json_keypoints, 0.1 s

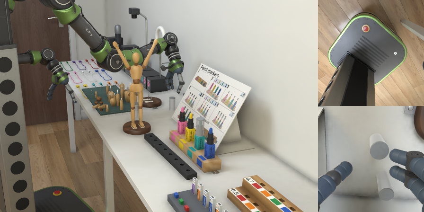R 650 -275 120, -2 3 -100, 7 100 3, 45, tips 0 -32 145, 12 31 146, -12 30 147. L 236 160 32, 0 0 -100, 57 -82 0, 126, tips 0 75 145, 12 -74 147, -12 -74 147. Base. Camera -569 -1673 697, 59 73 -34, 78 -62 1
{"right": {"points": [652.0, -279.1, 240.4, 647.8, -307.8, 119.5, 652.1, -242.7, 121.5], "thumb": [0.0, -32.0, 145.2], "index": [11.5, 30.5, 146.3], "middle": [-11.5, 30.5, 146.6]}, "left": {"points": [236.4, 159.5, 151.7, 277.8, 99.9, 31.4, 194.2, 219.7, 32.0], "thumb": [0.0, 75.2, 145.4], "index": [11.5, -74.1, 146.5], "middle": [-11.5, -74.1, 146.5]}, "base": [0.0, 0.0, 0.000]}

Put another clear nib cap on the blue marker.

{"right": {"points": [652.7, -269.8, 233.5, 650.2, -296.1, 111.9, 655.0, -230.9, 115.4], "thumb": [0.0, -32.0, 145.1], "index": [11.5, 30.7, 146.3], "middle": [-11.5, 30.6, 146.6]}, "left": {"points": [236.4, 159.5, 151.4, 277.8, 99.9, 31.2, 194.3, 219.7, 31.7]}, "base": [-0.1, -0.1, 0.000]}
